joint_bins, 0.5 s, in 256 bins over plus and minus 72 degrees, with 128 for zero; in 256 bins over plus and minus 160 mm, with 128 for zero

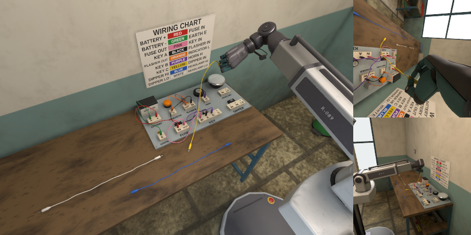R joints 5 99 119 55 -90 -144, 694 112 350, 64 40 -66, -57 82 -6, 0, tips 20 37 104, 20 57 104, 7 32 70, -8 29 64, -17 31 56. Torso joints 702. Base. Camera 97 568 841, 61 -23 -76, -38 -92 -3

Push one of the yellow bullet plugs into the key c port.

112 129 110 118 124 144 0 128 128 128 128 128 128 128 128 128 128 128 128 128 128 128 128 128 128 128
